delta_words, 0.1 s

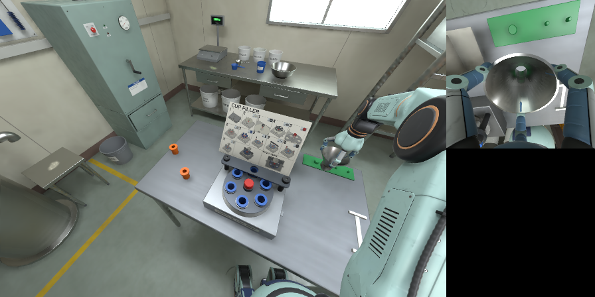R 507 538 421, 1 100 1, 44 1 -90, 93, tips 0 -59 147, 45 26 147, -45 26 146. Base. Camera 706, 0 75 66, 100 0 0

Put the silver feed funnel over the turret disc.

R left 37 up 23 near 33 tipnear 1 close 15t500511500i485490498m517488498 B500500500
